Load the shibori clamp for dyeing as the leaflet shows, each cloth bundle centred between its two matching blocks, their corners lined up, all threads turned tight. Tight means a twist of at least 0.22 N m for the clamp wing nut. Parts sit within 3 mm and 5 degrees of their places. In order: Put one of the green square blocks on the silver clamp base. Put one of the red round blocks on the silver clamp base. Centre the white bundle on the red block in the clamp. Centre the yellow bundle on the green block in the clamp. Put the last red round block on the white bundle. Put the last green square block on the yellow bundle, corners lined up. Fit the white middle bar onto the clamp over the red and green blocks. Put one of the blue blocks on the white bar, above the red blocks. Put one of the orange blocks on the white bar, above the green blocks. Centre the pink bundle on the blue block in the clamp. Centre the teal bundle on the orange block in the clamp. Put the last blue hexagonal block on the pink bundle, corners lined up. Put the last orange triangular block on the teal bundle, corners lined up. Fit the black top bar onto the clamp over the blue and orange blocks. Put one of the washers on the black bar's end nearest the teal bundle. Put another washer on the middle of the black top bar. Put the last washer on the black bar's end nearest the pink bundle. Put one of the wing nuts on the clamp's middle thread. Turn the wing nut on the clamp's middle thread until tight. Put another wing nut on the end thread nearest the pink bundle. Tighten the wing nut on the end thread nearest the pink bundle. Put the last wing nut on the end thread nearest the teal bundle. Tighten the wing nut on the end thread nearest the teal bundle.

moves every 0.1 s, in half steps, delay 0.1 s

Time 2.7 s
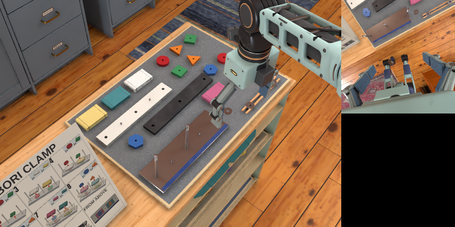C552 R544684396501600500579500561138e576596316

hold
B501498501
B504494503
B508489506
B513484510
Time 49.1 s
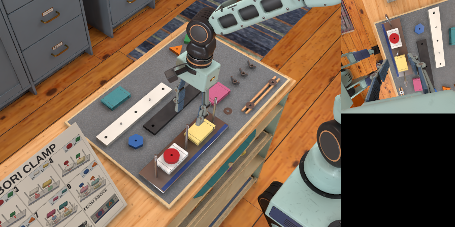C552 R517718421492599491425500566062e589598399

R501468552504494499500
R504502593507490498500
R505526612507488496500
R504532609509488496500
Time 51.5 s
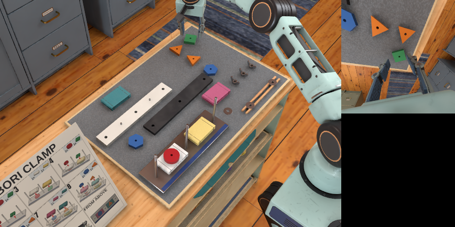C552 R523750543506597522403501523056e567664456

hold
hold
R499514502
R499526504
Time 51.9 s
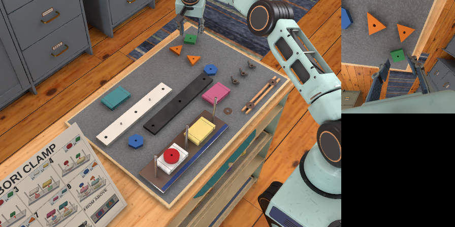C552 R522751544506597523403501523056e567665457

R498532501
R498528501
R500516500
R500506500
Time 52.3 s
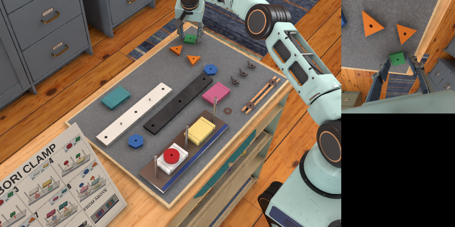C552 R522757544506597523403501523056e566669457

hold
hold
R500500500500500500460
R500500500500500500460
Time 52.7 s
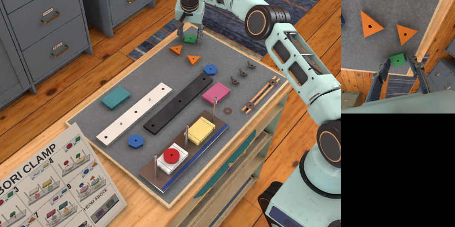C552 R522757544506597523403501523056e566669457

R500500500500500500460
R500500500500500500460
R500500500500500500490
R500500500500500500490
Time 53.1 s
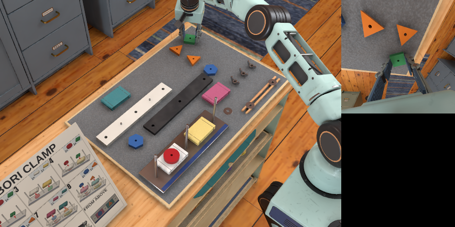C552 R522757544506597523403501523041e566669457

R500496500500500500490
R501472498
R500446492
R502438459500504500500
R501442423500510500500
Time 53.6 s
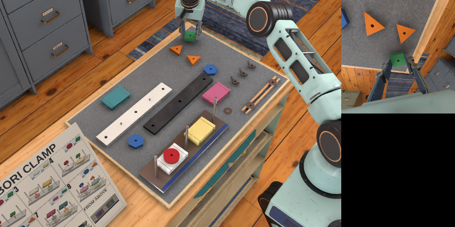C552 R522752544506597523403501523041e567665456

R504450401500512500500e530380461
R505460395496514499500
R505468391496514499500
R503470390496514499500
